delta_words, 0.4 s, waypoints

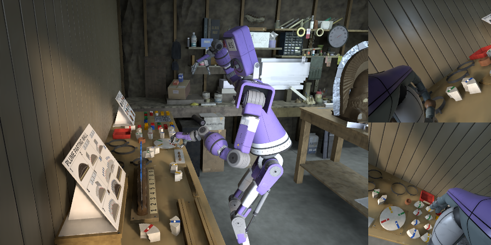R 125 202 1958, -1 100 -1, -100 -1 10, 96, tips 15 -12 123, 21 106 124, 4 106 125, -13 107 122. L -54 618 1581, -50 84 19, 84 53 -14, 5, tips 18 -32 107, 18 -59 109, 6 -44 63, -10 -43 56. Base. Camera 737, 0 28 96, 100 -1 0

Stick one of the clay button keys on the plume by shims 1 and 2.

R right 0 tipaway 0t500500500 L left 9 down 1 near 102 tipaway 17 ccw 18 tipleft 5 close 5t500497498i502506497m500500500r500500500 B500500500
